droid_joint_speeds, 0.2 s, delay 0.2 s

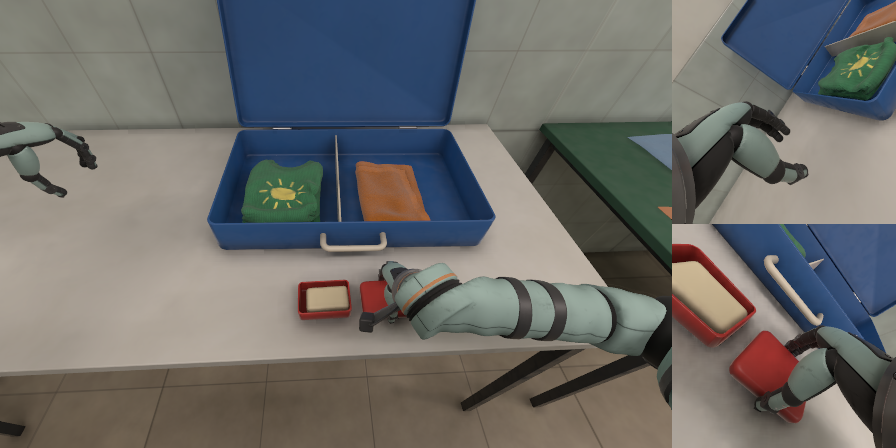R joints 57 50 -61 131 62 -112 119, 445 -118 13, 0 0 -100, 100 1 0, 68, tips 13 1 105, 17 81 106, 3 82 105. L joints 63 99 -44 106 106 -52 24, 560 369 220, 17 -3 -98, -93 33 -17, 44, tips 12 -11 104, 18 -67 105, 3 -68 105. Torso joints 175. Base. Head -3 36. Camera 192 -3 508, 66 -4 -75, -5 -100 1

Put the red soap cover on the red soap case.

[0.02, 0.02, 0.02, 0.03, 0.05, -0.03, 0.02, 0.35, 0.000, 0.000, 0.000, 0.000, 0.000, 0.000, 0.000, 0.000, 0.000, 0.00, 0.00, 0.00, 0.00, 0.00, 0.00, 0.00, 0.45, 0.000, 0.000, 0.000, 0.000, 0.000, 0.000, 0.000, 0.000, 0.000, 0.000, 0.000, 0.000, 0.00, 0.00, 0.00]
